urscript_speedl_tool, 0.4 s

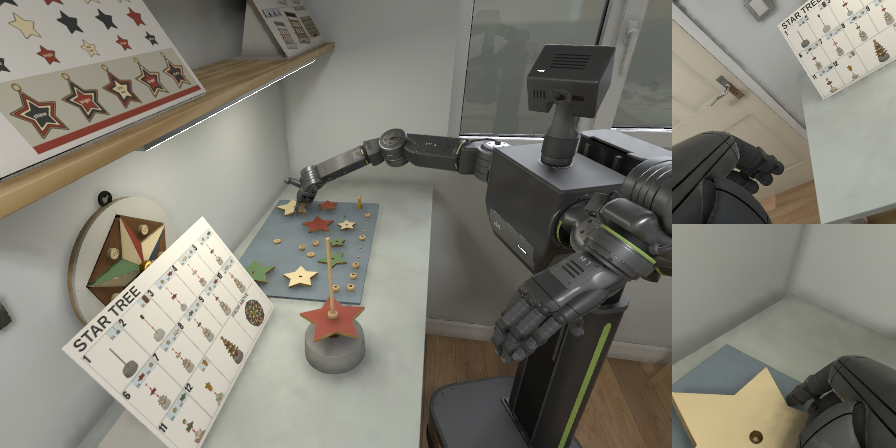R -175 678 1344, -40 91 5, 11 0 99, 55, tips 13 -7 104, 13 85 105, 6 36 62, -9 34 55, -18 33 50. L 223 358 346, 0 100 0, 99 0 15, 81, tips 13 10 103, 18 -89 104, 3 -90 105, -11 -90 102, -24 -88 86. Base. Camera 704, -2 49 87, 100 5 0

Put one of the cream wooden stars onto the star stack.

speedl(in_tool([-0.001, 0.001, 0.001, 0.00, 0.00, 0.00]), a=5) # right
rq_move(96) # right
set_thumb([0.000, 0.010, 0.000]) # right
set_index([0.000, -0.009, -0.001]) # right
set_middle([0.000, 0.000, 0.000]) # right
set_ring([0.000, 0.000, 0.000]) # right
set_little([0.000, 0.000, 0.000]) # right
speedl(in_tool([0.000, 0.000, 0.000, 0.00, 0.00, 0.00]), a=5) # left
rq_move(0) # left
set_thumb([0.000, 0.000, 0.000]) # left
set_index([0.000, 0.000, 0.000]) # left
set_middle([0.000, 0.000, 0.000]) # left
set_ring([0.000, 0.000, 0.000]) # left
set_little([0.000, 0.000, 0.000]) # left
set_base([0.000, 0.000, 0.000])
